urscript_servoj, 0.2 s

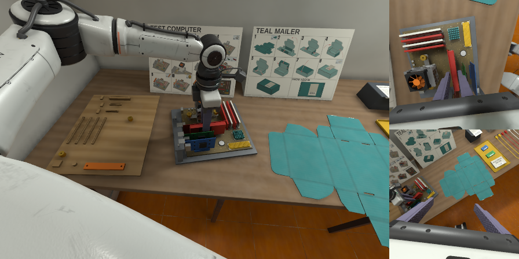R joints 120 56 -69 126 -72 107 -85, 369 -219 389, 42 3 -91, -34 -92 -19, 128. L joints 97 29 -108 85 97 -76 -5, 517 153 88, 0 0 -100, -85 -52 0, 24. Torso joints 385. Base. Camera 141 31 530, 59 26 -77, 40 -92 0
servoj([2.0877, 0.9852, -1.1998, 2.1917, -1.2603, 1.8701, -1.4762]) # right
rq_move(0) # right
servoj([1.6905, 0.5130, -1.8839, 1.4864, 1.6955, -1.3273, -0.0793]) # left
rq_move(207) # left
set_torso([0.385])
set_base([0.000, 0.000, 0.0000])

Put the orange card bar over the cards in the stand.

servoj([2.0884, 0.9845, -1.1995, 2.1922, -1.2596, 1.8705, -1.4749]) # right
servoj([1.7384, 0.5433, -1.8544, 1.5214, 1.7228, -1.3830, -0.0789]) # left
